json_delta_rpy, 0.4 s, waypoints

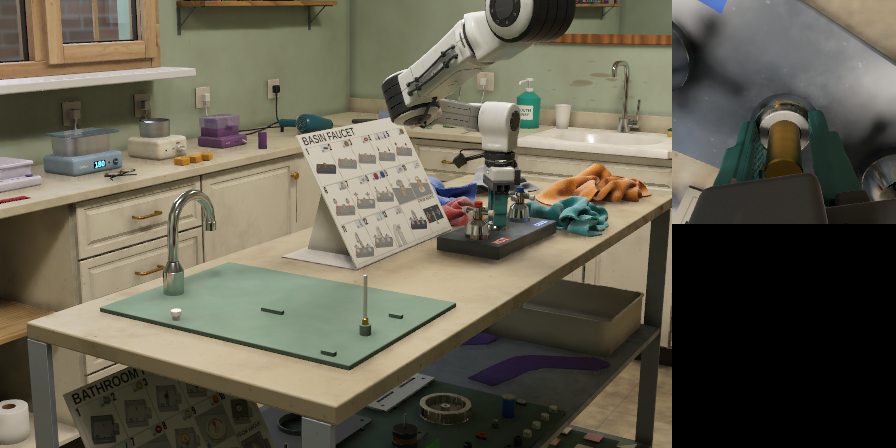R 429 -523 56, 0 -2 -100, -35 94 -2, 36. Base. Camera 190 1589 529, 27 -94 -23, -96 -28 0

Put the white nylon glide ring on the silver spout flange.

{"arm": {"position": {"x": -0.1, "y": 0.1, "z": 0.1}, "grip": 0.51}}
